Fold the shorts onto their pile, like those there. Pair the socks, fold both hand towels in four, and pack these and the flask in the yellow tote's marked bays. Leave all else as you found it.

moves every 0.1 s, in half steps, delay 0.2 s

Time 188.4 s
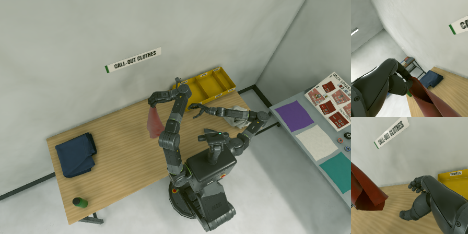C562 R546876458416541465455483588069t515505625i521589625m504589625r487590622l473588609e674861437 L476794430447585493584553511000t512455621i516441626m504440626r487449622l472447609e502778360

hold
hold
hold
hold
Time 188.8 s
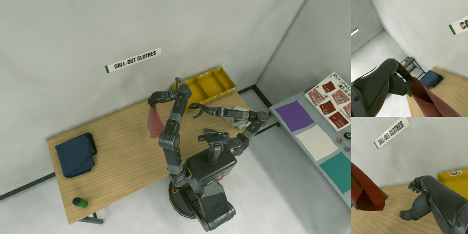C562 R546876458416541465455483588069t515505625i521589625m504589625r487590622l473588609e674861437 L476794430447585493584553511000t512455621i516441626m504440626r487449622l472447609e502778360

B495505500
B488514500
B479524500
B472532500
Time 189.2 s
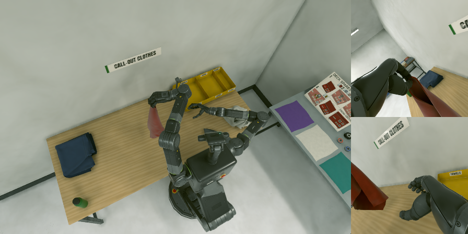C562 R546876457416541465455483588069t515505625i521589625m504589625r487590622l473588609e673861434 L476794430447585493584553510000t512455621i516441626m504440626r487449622l472447609e501778357

B466540500
B462545500
B460547500
B459547500
